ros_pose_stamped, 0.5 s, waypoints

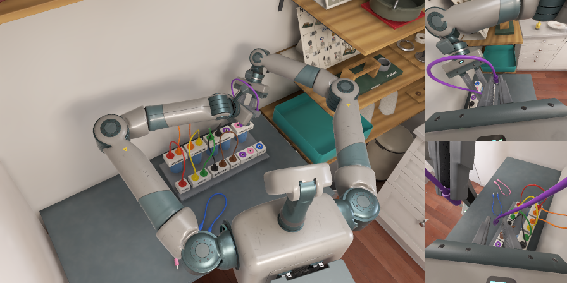R 626 -95 352, -45 39 -80, 79 60 -15, 33. L 567 -117 461, 33 -70 -64, -91 -42 0, 13. Base. Camera -345 375 1559, 59 -21 -78, -30 -95 3
right_pose: {position: {x: 0.6264, y: -0.0945, z: 0.3521}, orientation: {x: -0.441, y: -0.841, z: -0.073, w: 0.305}}
right_gripper: {position: 0.0327}
left_pose: {position: {x: 0.5666, y: -0.1173, z: 0.4615}, orientation: {x: 0.764, y: -0.486, z: 0.358, w: 0.228}}
left_gripper: {position: 0.0133}
base: {forward: 0.0000, left: 0.0000, turn_left: 0.000}

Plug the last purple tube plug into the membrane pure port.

right_pose: {position: {x: 0.6262, y: -0.0947, z: 0.3520}, orientation: {x: -0.442, y: -0.840, z: -0.072, w: 0.305}}
right_gripper: {position: 0.0000}
left_pose: {position: {x: 0.5666, y: -0.1171, z: 0.4616}, orientation: {x: 0.764, y: -0.487, z: 0.359, w: 0.224}}
left_gripper: {position: 0.0000}
base: {forward: 0.0002, left: -0.0001, turn_left: 0.000}
